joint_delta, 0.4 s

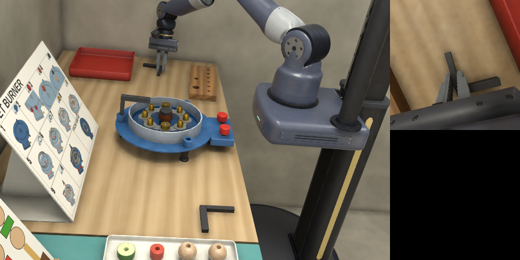R joints 49 76 43 12 71 -135, 480 -417 15, 4 25 -97, 99 -16 0, 11. Torso joints 550. Base. Camera 486 1201 701, -9 -86 -51, -99 4 11

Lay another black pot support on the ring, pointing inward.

R501462510498527506489 B500500500
